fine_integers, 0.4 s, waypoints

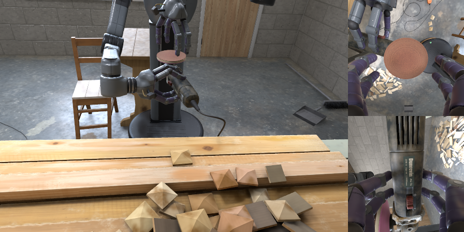R 639 2 970, -26 96 -10, 1 -10 -99, 58, tips 22 -37 175, 22 41 175, -22 42 175, -22 -37 175. L 518 -20 1087, 0 0 -100, -88 -48 0, 127, tips 22 73 176, 22 -73 176, -22 -73 176, -22 73 176. Camera 1504 -103 1420, -82 9 -57, 8 100 4
63853,242,97012,-16656,-2078,2111,5835,2199,-3661,17464,2211,4094,17521,-2211,4177,17536,-2211,-3670,17511,51790,-2027,108723,26953,-16051,4,12746,2211,7328,17599,2211,-7338,17592,-2211,-7338,17592,-2211,7333,17593

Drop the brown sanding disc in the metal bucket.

63770,322,97467,-16630,-2039,2162,4335,2211,-1377,16706,2211,144,16217,-2211,87,16223,-2211,-114,16236,51832,-2175,104794,27034,-16098,-163,12716,2211,7346,17594,2211,-7377,17607,-2211,-7377,17607,-2211,7374,17608
